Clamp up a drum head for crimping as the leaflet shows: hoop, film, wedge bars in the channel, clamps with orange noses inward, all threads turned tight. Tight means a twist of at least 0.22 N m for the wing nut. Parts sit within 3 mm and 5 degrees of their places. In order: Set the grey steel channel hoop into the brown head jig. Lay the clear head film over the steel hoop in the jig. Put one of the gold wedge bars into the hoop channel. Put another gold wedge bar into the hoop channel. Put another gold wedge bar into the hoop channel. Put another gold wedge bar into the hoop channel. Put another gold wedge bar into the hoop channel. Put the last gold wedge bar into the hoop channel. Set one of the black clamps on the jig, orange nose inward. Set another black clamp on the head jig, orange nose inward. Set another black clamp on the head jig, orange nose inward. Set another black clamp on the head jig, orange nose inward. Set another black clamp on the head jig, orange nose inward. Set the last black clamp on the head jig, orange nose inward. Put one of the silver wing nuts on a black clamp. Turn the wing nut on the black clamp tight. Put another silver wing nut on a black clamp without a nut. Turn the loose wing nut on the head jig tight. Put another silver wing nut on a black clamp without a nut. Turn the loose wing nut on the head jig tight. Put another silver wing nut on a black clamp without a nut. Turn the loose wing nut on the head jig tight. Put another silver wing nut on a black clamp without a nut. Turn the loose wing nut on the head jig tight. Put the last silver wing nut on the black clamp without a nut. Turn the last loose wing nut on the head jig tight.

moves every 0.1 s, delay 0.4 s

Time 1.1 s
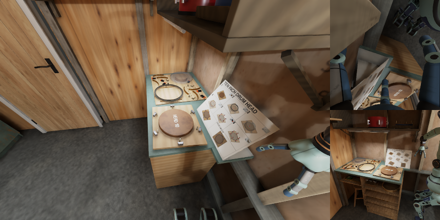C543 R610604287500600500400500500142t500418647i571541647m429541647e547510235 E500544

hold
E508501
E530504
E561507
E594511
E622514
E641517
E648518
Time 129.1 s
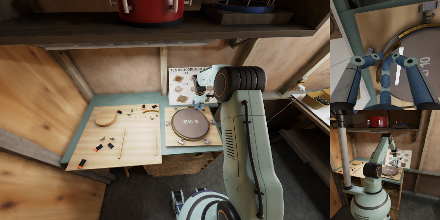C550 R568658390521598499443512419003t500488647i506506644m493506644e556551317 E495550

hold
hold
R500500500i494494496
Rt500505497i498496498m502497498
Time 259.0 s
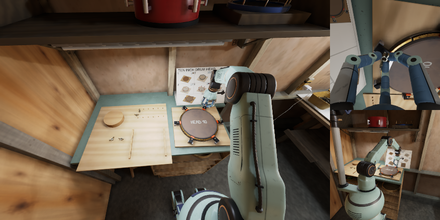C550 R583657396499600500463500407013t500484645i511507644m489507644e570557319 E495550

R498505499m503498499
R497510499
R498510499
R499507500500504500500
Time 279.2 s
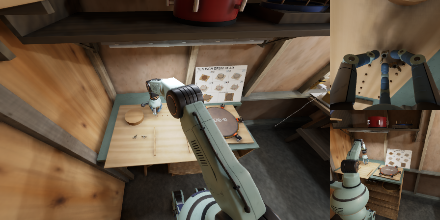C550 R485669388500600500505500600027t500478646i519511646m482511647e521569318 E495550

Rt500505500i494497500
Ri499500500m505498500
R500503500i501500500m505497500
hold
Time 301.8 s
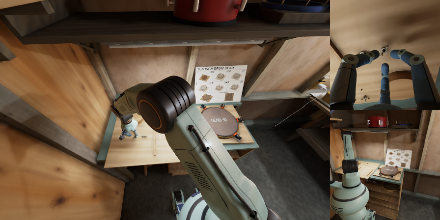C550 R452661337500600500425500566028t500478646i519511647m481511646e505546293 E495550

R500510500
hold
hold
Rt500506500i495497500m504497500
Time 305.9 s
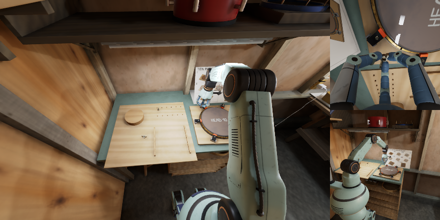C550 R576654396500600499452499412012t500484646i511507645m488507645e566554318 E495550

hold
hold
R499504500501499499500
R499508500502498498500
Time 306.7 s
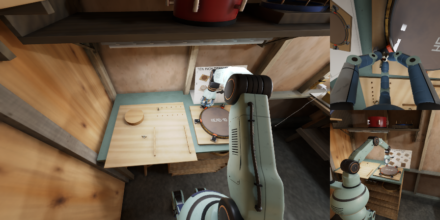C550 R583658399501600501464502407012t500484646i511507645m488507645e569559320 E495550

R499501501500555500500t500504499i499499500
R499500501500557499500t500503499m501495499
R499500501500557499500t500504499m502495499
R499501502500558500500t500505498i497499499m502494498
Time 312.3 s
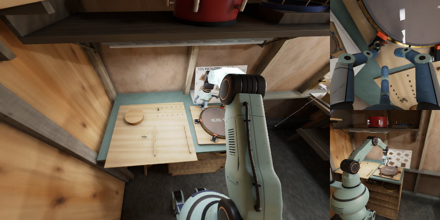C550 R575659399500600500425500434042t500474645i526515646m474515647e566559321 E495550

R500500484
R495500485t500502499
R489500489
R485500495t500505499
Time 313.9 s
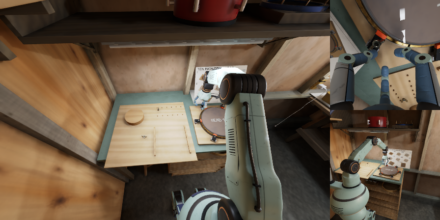C550 R575660399500600500425500434042t500474645i526515646m474515647e566560321 E495550

R505500491
hold
Rt500502499
Rt500503499
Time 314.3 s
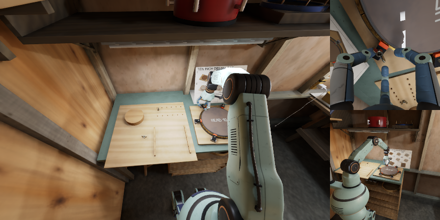C550 R580660396500600500425500434047t500467647i526515646m474515647e568557319 E495550

R499500499t500504499
R498500493t500504499
R497500488t500505499
R492500487
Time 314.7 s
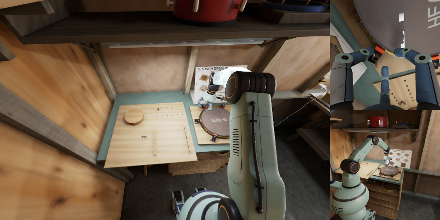C550 R581660394500600500425500434048t500465648i526515646m474515647e569556319 E495550

R488500491t500506498
R486500497
R485500503t500506498
R486500508
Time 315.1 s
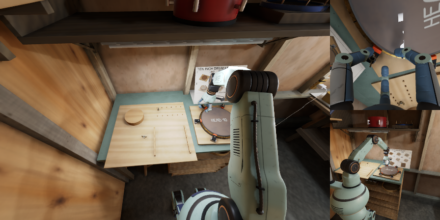C550 R580660391500600500425500434047t500466647i526515646m474515647e568552317 E495550

R490500512t500504499
R495500515t500502500
R499500516t500500501
R504501515t500497501
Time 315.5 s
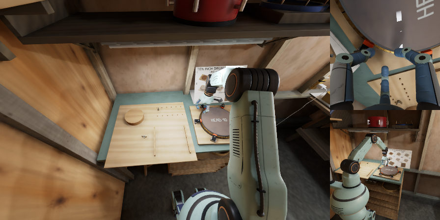C550 R575660390500600500425500434045t500469646i526515646m474515647e565552317 E495550

R510501513t500495502
R514501507t500494502
R515500502t500501502i495498500m505497500
R510494500i491495500m509495500
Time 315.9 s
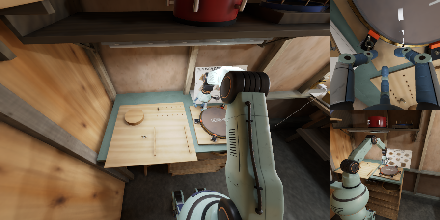C550 R573660396500600500425500434041t500475645i526515646m474515647e565558320 E495550

R504489500500501500500t500504500m504497500
R503490500500509500500t500505500i496498500m505497500
R505494500500518500500t500504499i497498499m504498499
R507497500500522500500t500512495i488493493m515492493
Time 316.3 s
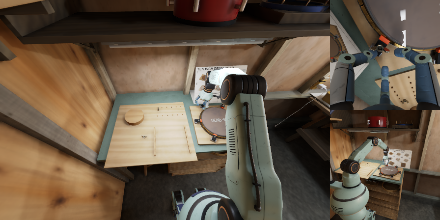C550 R578660399500600500425500434039t500474646i525514646m475514647e567559321 E495550

R508498500500522499500t500520491i477487487m524486486
R507499500500522499500t500517492i480489489m520488488
R505500501500521500500t500492504i509505505m490506505
R503501501500512500500i512508507m488508507
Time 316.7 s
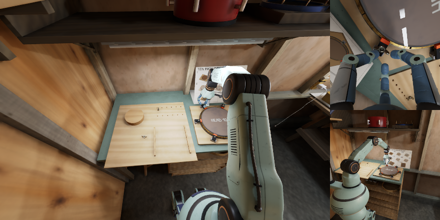C550 R580656399500600500415500448026t500479646i518510646m482510646e568558320 E495550

R501500501500504500500t500489505i511507506
hold
R500500500
R501501500
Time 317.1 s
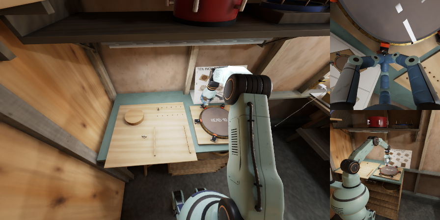C550 R582656399500600500403500474000t500490642i507503640m494503640e569559320 E495550

R505503501
R508506502500502500500
R506510500500515500500
R503511498500530500500
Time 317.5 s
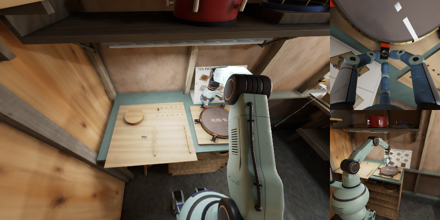C550 R583656399500600500402500478024t500479647i517510646m483510646e569559320 E495550

R500506496500543500500
R499502495500551500500
R498500496500555499500
R497500496499556500500
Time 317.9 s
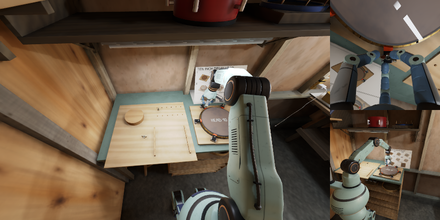C550 R585659400500600500400500494024t500479647i517510646m483510646e570561321 E495550

R496500497500556500500
R496500498500556500500
R496500499500555500500i500502501
R495500500499555500500
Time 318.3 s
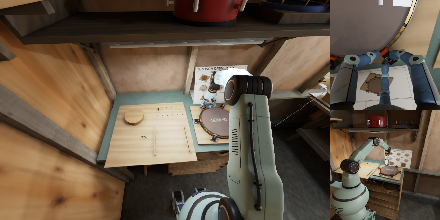C550 R584660398500600500424500565024t500479647i518509646m482511647e570560321 E495550

R495500501499555500500i499503501m500498500
R496500502500556500500i499503500
R496500502500557499500i499504500
R497501503500556499500m501497499
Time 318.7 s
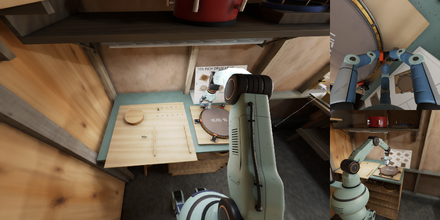C550 R583660397500600500498500600025t500479647i518509647m482511647e570559320 E495550

R498501504500556500500i499506500
R499500504500556500500m502494498
R500500505500556500500m503492498
R501501504500552500500i499509501
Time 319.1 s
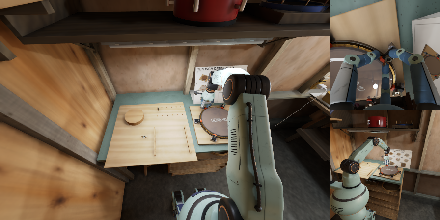C550 R581660398500600500574500567026t500479647i518507647m481513648e569559321 E495550

R501500502500533500500i498513501m504490497
R500500501500513500500i498516502m504487497
Ri498519502m504485497
Ri498520503m504482497
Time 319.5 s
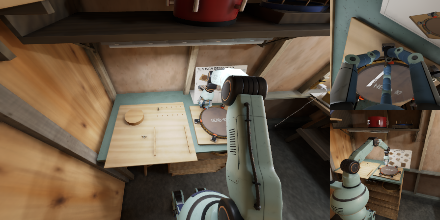C550 R580660400500600500600500491028t500479647i519502645m481518648e568561321 E495550

R501500499501498500500i498521503m504481496
R501500498501485500500i498522503m504479496
R500500497500471500500i498523502m505479495
R500498496500462500500i498523502m505479495
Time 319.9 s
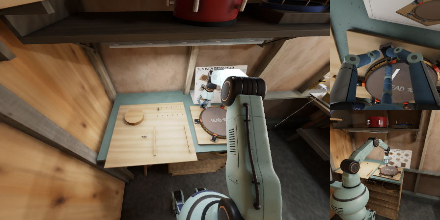C550 R580660400500600500596500472028t500479647i519501645m482521647e568562322 E495550

R501495496500460500500m505479494
R500487498500475500500i497519500m505480493
R495478500500489500500
R476476500500487500500i495512498m507485493
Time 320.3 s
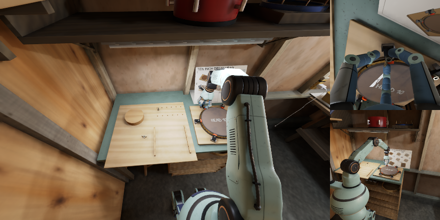C550 R580660399500600500600500504027t500479647i519507647m481515648e568561321 E495550

R458482499500478500500t500499500i499495499m501503500
R447488500500471500500i502486500m497513505
R443494500499469501500i502486500m495515505
R442496500499468501500i502491500
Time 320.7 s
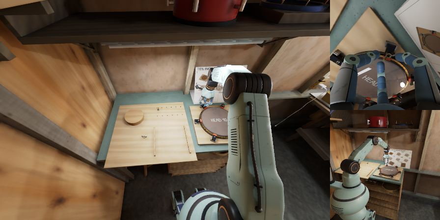C550 R578654399500600500592500538029t500479647i517526647m484496642e567557320 E495550

R443498500500468500500m498505501
R442500500500468500500i500498500
R441502499500467501500
R443505500500468501500
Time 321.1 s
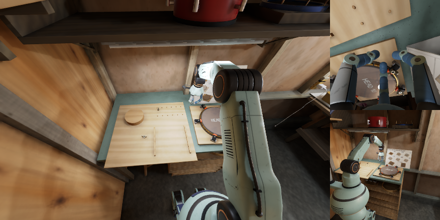C550 R555649398500600500567500574026t500478647i519514647m482507646e557553318 E495550

R444508500500468501500
R444512500500469500500
R444516500500470500500
R447519500500472501500
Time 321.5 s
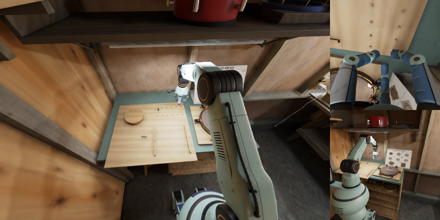C550 R526649398500600500517500599027t500478647i519511647m481510646e542556318 E495550

R452520500500474501500
R465516500500481501500
R477511500500488500500
R489505500501494500500
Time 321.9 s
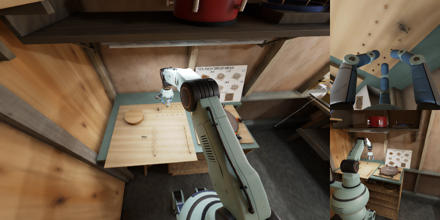C550 R501656398500600500471500596027t500478647i519511647m481510646e530566320 E495550

hold
R500499500500500501500
hold
hold
